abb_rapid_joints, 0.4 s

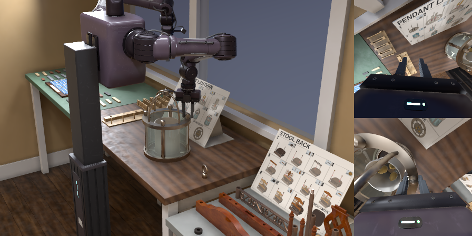R joints 89 25 -110 112 -71 -9 128, 371 -66 200, 0 0 -100, 73 -68 0, 27. L joints 128 50 -133 96 -76 22 -80, 503 327 366, 0 0 -100, -49 -87 0, 32. Torso joints 930. Base. Camera -731 -1683 990, 50 78 -38, 84 -54 0
T_ROB_R: MoveAbsJ [89.0,25.4,-110.1,112.0,-71.1,-8.7,128.4], vmax, fine, tool0;
T_ROB_R: g_MoveTo 27.0;
T_ROB_L: MoveAbsJ [128.1,50.3,-132.8,96.2,-75.7,21.8,-79.7], vmax, fine, tool0;
T_ROB_L: g_MoveTo 31.9;
Set_torso [929.6];
Set_base [0.0,0.0,0.0];

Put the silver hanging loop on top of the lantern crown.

T_ROB_R: MoveAbsJ [92.9,26.1,-110.5,114.8,-71.4,-5.7,130.6], vmax, fine, tool0;
T_ROB_R: g_MoveTo 31.7;
T_ROB_L: MoveAbsJ [127.7,50.4,-132.9,96.3,-75.3,21.5,-79.6], vmax, fine, tool0;
Set_torso [933.0];
Set_base [-0.1,-0.1,0.0];
